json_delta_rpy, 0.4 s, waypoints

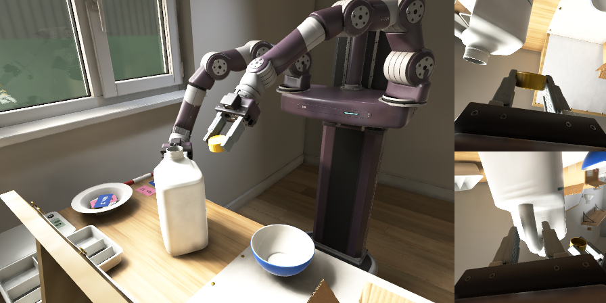R 623 -265 171, 72 68 -13, -69 73 1, 40. L 628 -81 296, 78 -2 -63, 2 100 -1, 46. Camera 1092 349 532, -70 -61 -38, -64 76 -3

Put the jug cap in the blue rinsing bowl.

{"right": {"position": {"x": -46.6, "y": -44.2, "z": 8.9}, "rotation": {"roll": -4.1, "pitch": 3.9, "yaw": -0.3}}, "left": {"position": {"x": -34.3, "y": 87.8, "z": -40.3}, "rotation": {"roll": 0.3, "pitch": 8.7, "yaw": -5.2}, "grip": 0.38}}
